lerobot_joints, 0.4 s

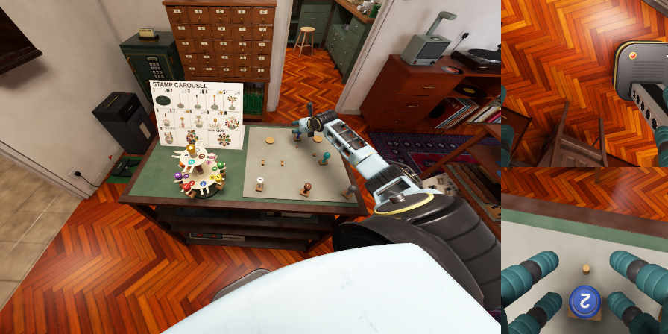R joints 19 51 -11 74 41 -46 105, 605 -540 85, 68 -20 -70, -28 -96 0, 37, tips 19 -27 131, 19 26 131, -19 26 131, -19 -26 131. L joints 37 130 -21 113 -53 97 -85, 292 449 399, 0 0 -100, 0 -100 0, 112, tips 19 66 131, 19 -66 131, -19 -66 131, -19 66 131. Torso joints 749. Base. Head -26 52. Camera 119 -33 622, 55 -27 -79, -44 -90 0
{"right_j1.pos": 18.8, "right_j2.pos": 51.0, "right_j3.pos": -11.4, "right_j4.pos": 73.8, "right_j5.pos": 41.3, "right_j6.pos": -45.5, "right_j7.pos": 104.8, "right_grip.pos": 33, "right_thumb_x.pos": 18.7, "right_thumb_y.pos": -26.6, "right_thumb_z.pos": 130.8, "right_index_x.pos": 18.6, "right_index_y.pos": 26.4, "right_index_z.pos": 130.7, "right_middle_x.pos": -18.6, "right_middle_y.pos": 26.2, "right_middle_z.pos": 130.7, "right_ring_x.pos": -18.6, "right_ring_y.pos": -26.4, "right_ring_z.pos": 130.7, "left_j1.pos": 37.3, "left_j2.pos": 129.5, "left_j3.pos": -21.0, "left_j4.pos": 113.1, "left_j5.pos": -52.9, "left_j6.pos": 97.0, "left_j7.pos": -84.8, "left_grip.pos": 100, "left_thumb_x.pos": 18.6, "left_thumb_y.pos": 66.1, "left_thumb_z.pos": 131.0, "left_index_x.pos": 18.6, "left_index_y.pos": -66.1, "left_index_z.pos": 131.0, "left_middle_x.pos": -18.6, "left_middle_y.pos": -66.1, "left_middle_z.pos": 131.0, "left_ring_x.pos": -18.6, "left_ring_y.pos": 66.1, "left_ring_z.pos": 131.0, "t1.pos": 749.2, "forward.pos": 0.0, "left.pos": 0.0, "turn_left.pos": 0.0, "pan.pos": -25.9, "tilt.pos": 52.5}

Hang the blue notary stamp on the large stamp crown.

{"right_j1.pos": 18.8, "right_j2.pos": 51.0, "right_j3.pos": -11.4, "right_j4.pos": 73.8, "right_j5.pos": 41.3, "right_j6.pos": -45.5, "right_j7.pos": 104.8, "right_grip.pos": 23, "right_thumb_x.pos": 18.7, "right_thumb_y.pos": -21.0, "right_thumb_z.pos": 130.3, "right_index_x.pos": 18.6, "right_index_y.pos": 19.5, "right_index_z.pos": 130.2, "right_middle_x.pos": -18.6, "right_middle_y.pos": 19.4, "right_middle_z.pos": 130.2, "right_ring_x.pos": -18.6, "right_ring_y.pos": -19.5, "right_ring_z.pos": 130.2, "left_j1.pos": 37.3, "left_j2.pos": 129.5, "left_j3.pos": -21.0, "left_j4.pos": 113.1, "left_j5.pos": -52.9, "left_j6.pos": 97.0, "left_j7.pos": -84.8, "left_grip.pos": 100, "left_thumb_x.pos": 18.6, "left_thumb_y.pos": 66.1, "left_thumb_z.pos": 131.0, "left_index_x.pos": 18.6, "left_index_y.pos": -66.1, "left_index_z.pos": 131.0, "left_middle_x.pos": -18.6, "left_middle_y.pos": -66.1, "left_middle_z.pos": 131.0, "left_ring_x.pos": -18.6, "left_ring_y.pos": 66.1, "left_ring_z.pos": 131.0, "t1.pos": 749.2, "forward.pos": 0.0, "left.pos": 0.0, "turn_left.pos": 0.0, "pan.pos": -25.8, "tilt.pos": 52.5}
